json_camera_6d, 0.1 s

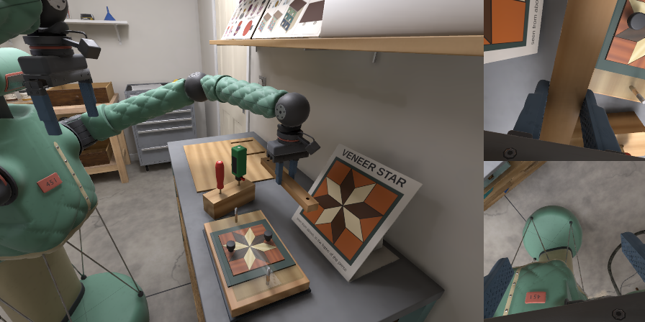R -345 -87 483, 0 89 45, -2 45 -89, 110. L 129 53 700, -1 89 46, -94 15 -31, 31. Camera 553, 0 -89 -45
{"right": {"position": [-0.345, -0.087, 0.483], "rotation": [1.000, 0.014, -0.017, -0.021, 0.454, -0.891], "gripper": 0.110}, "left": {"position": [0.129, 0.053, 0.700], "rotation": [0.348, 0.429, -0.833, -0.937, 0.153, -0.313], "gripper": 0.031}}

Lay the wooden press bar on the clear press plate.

{"right": {"position": [-0.345, -0.087, 0.483], "rotation": [1.000, 0.014, -0.017, -0.021, 0.454, -0.891], "gripper": 0.110}, "left": {"position": [0.109, 0.077, 0.665], "rotation": [0.348, 0.425, -0.836, -0.937, 0.154, -0.312], "gripper": 0.000}}
